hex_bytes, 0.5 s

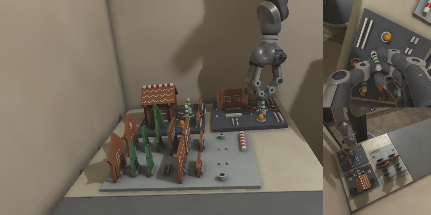R 322 347 1105, -15 99 -3, -97 -16 -18, 7, tips 0 -15 176, 30 7 177, 0 16 179, -30 5 176. Base. Camera 446, -4 30 95, 99 13 0

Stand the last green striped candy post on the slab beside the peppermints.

8077F38437E77F87EFFFF800800800800800800800800800800800800800800800
